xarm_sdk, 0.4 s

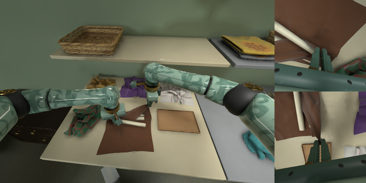R 502 -22 937, 0 0 -100, 99 17 0, 6. L 414 149 874, 0 0 -100, -35 94 -1, 7. Base. Head 6 46. Camera 136 8 1406, 69 7 -72, 10 -100 0
right.set_servo_cartesian([501.9, -22.1, 937.3, -179.8, -0.1, 99.8])
right.set_gripper_position(48)
left.set_servo_cartesian([413.7, 149.3, 874.2, -179.7, 0.1, -159.6])
left.set_gripper_position(51)
base.move(0.0, 0.0, 0.0)
head.move(5.6, 45.8)

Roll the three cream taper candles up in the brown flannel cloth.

right.set_servo_cartesian([501.2, -20.6, 935.3, -179.8, -0.1, 99.8])
right.set_gripper_position(51)
left.set_servo_cartesian([414.5, 152.2, 873.1, -179.7, 0.0, -160.9])
